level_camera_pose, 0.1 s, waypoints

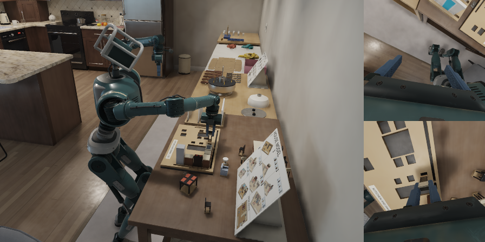R 172 761 1329, -1 100 0, 98 1 -20, 21. L -146 533 1762, 0 100 0, 6 0 -100, 110. Base. Camera 855, 1 46 89, 100 -1 0
R543690582499600500598501480021 L463633691500600500506500400110 B500500500

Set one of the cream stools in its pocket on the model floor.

R543690582500600500598500480015
